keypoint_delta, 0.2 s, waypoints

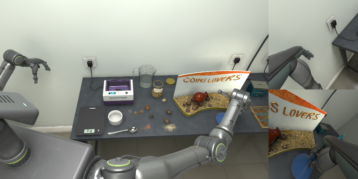R 593 897 707, 0 100 0, 74 0 68, 11, tips 18 39 147, 25 68 149, 5 67 149, -15 62 145, -33 64 130. L -622 842 962, 0 100 0, -26 0 -97, 114, tips 18 13 147, 28 -124 149, 7 -124 149, -12 -47 82, -26 -47 74. Camera 998, 1 71 70, 100 -1 0

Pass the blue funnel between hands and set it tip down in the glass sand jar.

R503490494499499520484499506t502518495i499490497m500495498r500500500l499500500 L512493501516501508513499491t500493501i500510501m500508500r500499496l500501497
